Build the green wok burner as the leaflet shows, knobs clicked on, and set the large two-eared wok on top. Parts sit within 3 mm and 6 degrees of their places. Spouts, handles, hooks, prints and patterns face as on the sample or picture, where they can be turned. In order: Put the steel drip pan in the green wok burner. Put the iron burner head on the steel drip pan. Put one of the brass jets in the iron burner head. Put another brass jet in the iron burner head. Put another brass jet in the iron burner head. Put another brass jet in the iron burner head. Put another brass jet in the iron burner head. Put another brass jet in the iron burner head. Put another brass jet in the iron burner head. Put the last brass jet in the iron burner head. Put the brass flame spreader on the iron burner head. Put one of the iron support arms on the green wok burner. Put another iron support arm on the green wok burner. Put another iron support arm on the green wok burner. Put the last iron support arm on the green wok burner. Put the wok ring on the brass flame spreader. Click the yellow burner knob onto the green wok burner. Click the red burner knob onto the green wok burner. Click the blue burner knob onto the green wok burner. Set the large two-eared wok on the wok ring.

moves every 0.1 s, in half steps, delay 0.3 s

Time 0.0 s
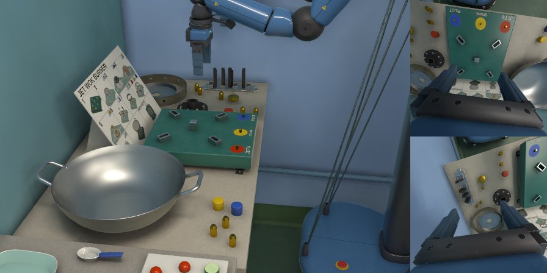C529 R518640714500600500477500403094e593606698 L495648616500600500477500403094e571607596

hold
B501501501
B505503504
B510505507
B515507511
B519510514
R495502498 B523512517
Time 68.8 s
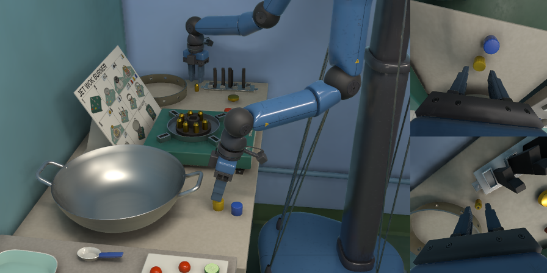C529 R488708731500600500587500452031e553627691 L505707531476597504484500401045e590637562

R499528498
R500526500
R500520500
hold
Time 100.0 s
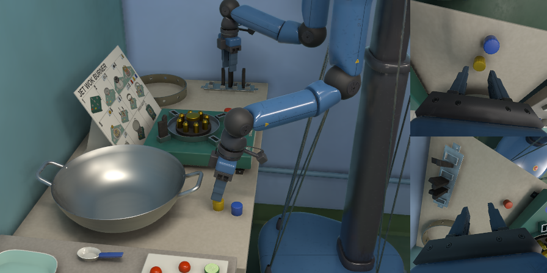C529 R522685708500600499543499410043e590637668 L505707531476597504484500401045e590637562

R542516580502538499500
R528520557502526499500
R514524529502512499500
R504518512
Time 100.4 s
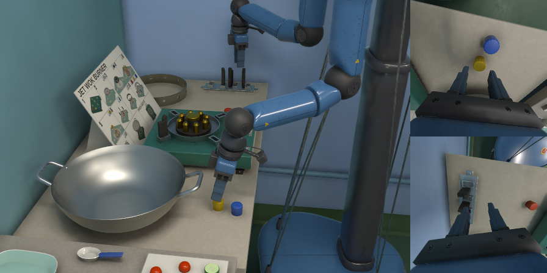C529 R532688727500600499512499401043e587637670 L505707531476597504484500401045e590637562

hold
R500500500
hold
hold
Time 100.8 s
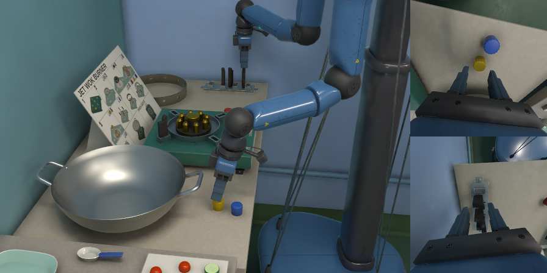C529 R537693735500600500499500400043e585637672 L505707531476597504484500401045e590637562

R500510500
R498524501
R500534500
R500538500
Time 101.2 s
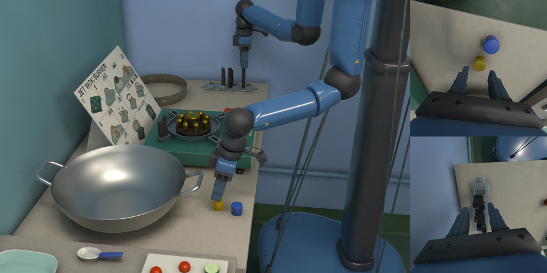C529 R537693735500600500499500400043e585637672 L505707531476597504484500401045e590637562

R500536500
R500530500
R500520500
hold
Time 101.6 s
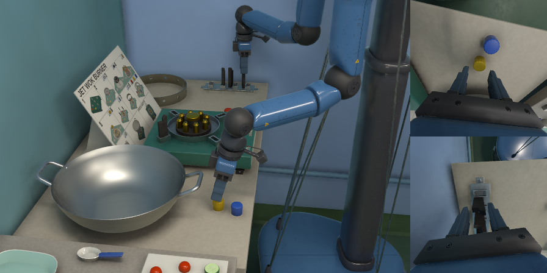C529 R536700735500600500499500400043e585637672 L505707531476597504484500401045e590637562

hold
R500498500500502500460
R502500499500502500460
R500500500500500500460
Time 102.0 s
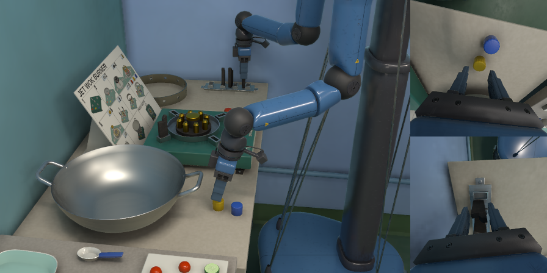C529 R536704736500600500499500400043e585637673 L505707531476597504484500401045e590637562

hold
R500498500500500500463
hold
hold
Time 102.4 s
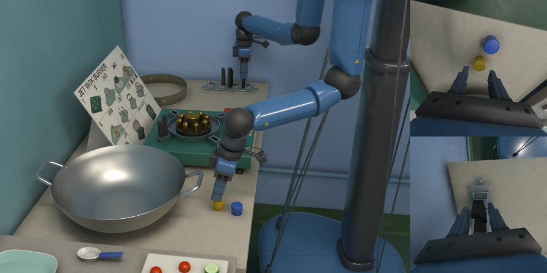C529 R536704735500600500498500400037e585637673 L505707531476597504484500401045e590637562

R500486500
R499468498
R496454479500506500500
R488448453500512500500
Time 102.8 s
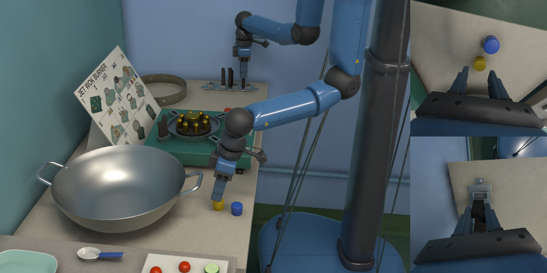C529 R536704735500600500498500400030e585637673 L505707531476597504484500401045e590637562

R481458425500518500500
R476476407500524500500
R474486399498528501500
R474486397498528501500
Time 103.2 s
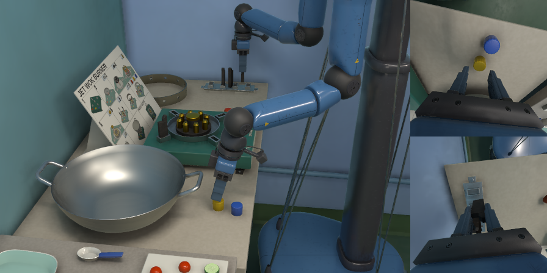C529 R534694728500600501492501400030e587637670 L505707531476597504484500401045e590637562

R474486397498528501500
R474488397498528501500
R472488398498528501500
R472486398498528501500
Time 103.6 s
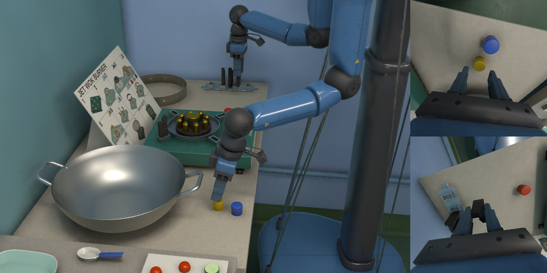C529 R529691706500600501471501404030e595637664 L505707531476597504484500401045e590637562

R472486398498528501500
R473486395498528501500
R473486395498528501500
R472486398498528501500
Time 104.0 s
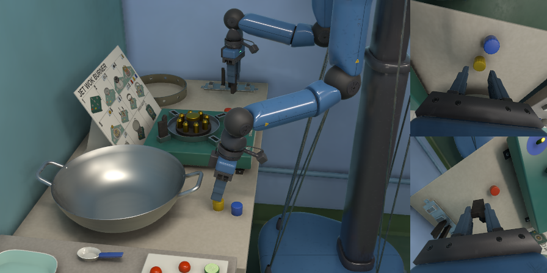C529 R522688680500600501449501414030e600637666 L505707531476597504484500401045e590637562

R472486398497528499500
R471486396497526499500
R473486400498526501500
R474488408498526501500
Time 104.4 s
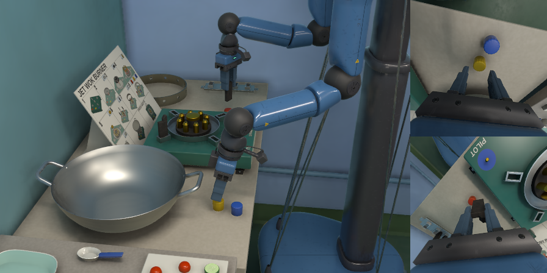C529 R516685658500600501432501427030e594637669 L505707531476597504484500401045e590637562

R482500433500518500500
R490514462500510500500
R495514485
hold
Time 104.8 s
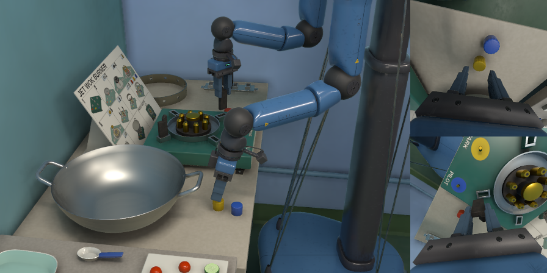C529 R512683640500600501421500439030e587637668 L505707531476597504484500401045e590637562

hold
hold
hold
R499500498
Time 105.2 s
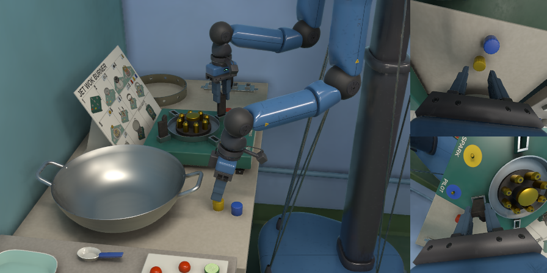C529 R511685637500600500419500441030e584637666 L505707531476597504484500401045e590637562

R500502500499502498500
R502506499
R500508500
R500508500
R502510499
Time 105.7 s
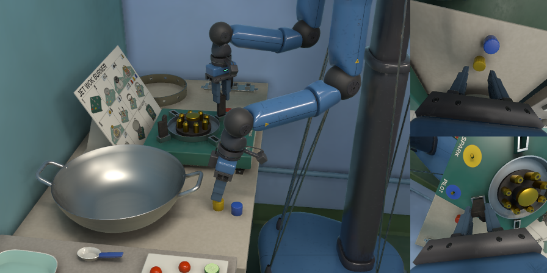C529 R511685637501600500419501442030e584637666 L505707531476597504484500401045e590637562

R502510499
R500510500
R500510500
R500508500
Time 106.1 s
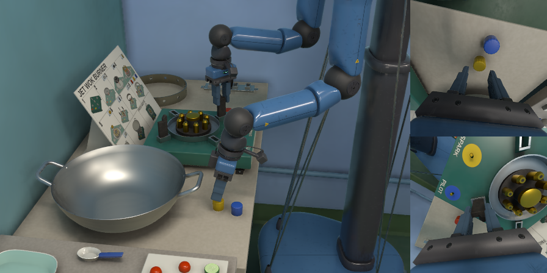C529 R511688637501600500419501442030e584637666 L505707531476597504484500401045e590637562

R502508499
hold
hold
R500502500500500500510
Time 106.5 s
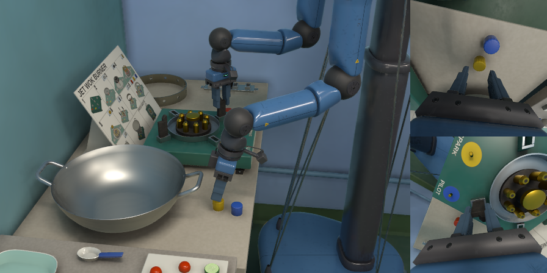C529 R511690637501600500419501442030e584637666 L505707531476597504484500401045e590637562

R500502500500500500508
hold
hold
hold
hold
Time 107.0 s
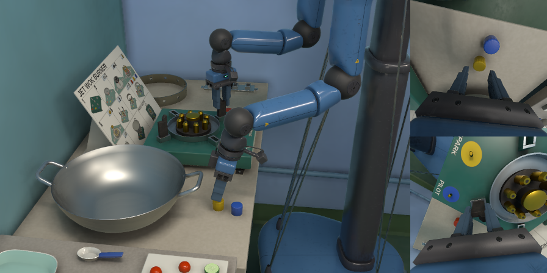C529 R511691637500600501419501442030e584637666 L505707531476597504484500401045e590637562

R500496500
R500482500
R500464500
R501438502
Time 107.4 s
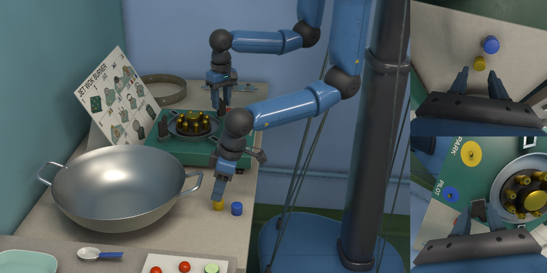C529 R511691637500600500419501442038e584637666 L505707531476597504484500401045e590637562

R501426511500498500500
R502446544500490500500
R505476578500482500505
R506500598500478500500
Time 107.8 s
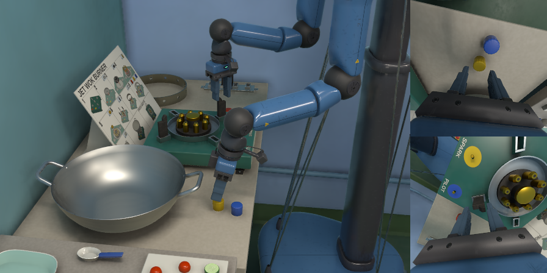C529 R511681637500600500419500442038e584637666 L505707531476597504484500401045e590637562

R506512602500476500500
R506516602502476499500
R506518602502478499500
R506518602502478499500
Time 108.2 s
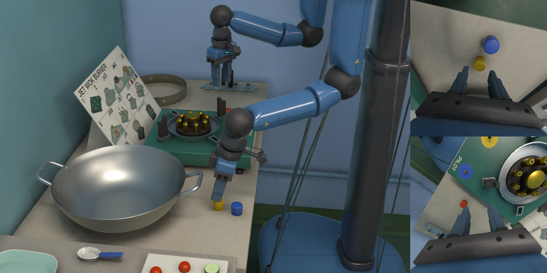C529 R511676654500600499427499431043e587637668 L505707531476597504484500401045e590637562

R506518602502476499500
R504518603502476499500
R505516605503476501500
R505516605503478501500
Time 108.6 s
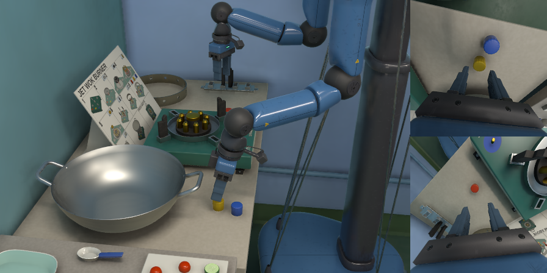C529 R513680677500600499441500419043e590637668 L505707531476597504484500401045e590637562

R506518602502478499500
R506518602502476499500
R504518603501476502500
R504516603501476502500
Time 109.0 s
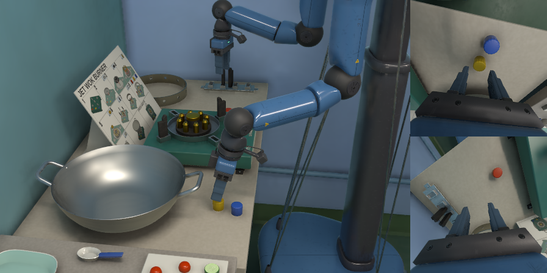C529 R514683699500600499456500410043e587637669 L505707531476597504484500401045e590637562

R506516602502478499500
R506516598502480499500
R504516585502480499500
R502522553502488499500
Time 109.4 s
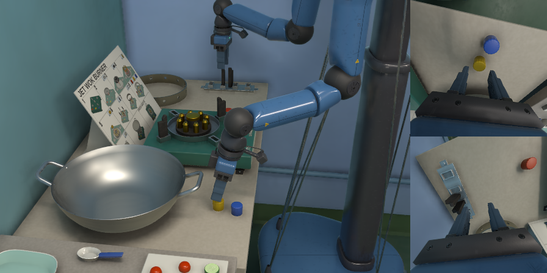C529 R515687722500600499473499404043e580637674 L505707531476597504484500401045e590637562

R501524524503494501500
R502514508
hold
hold
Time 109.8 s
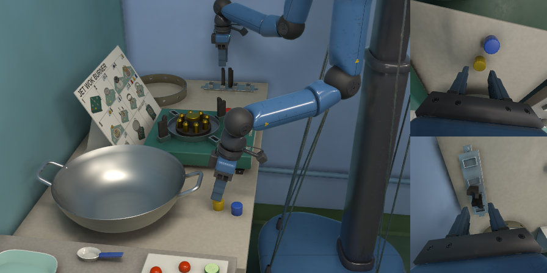C529 R515692737500600499484499401043e573635682 L505707531476597504484500401045e590637562

hold
R500514500500502500500
R498528501
R499536498
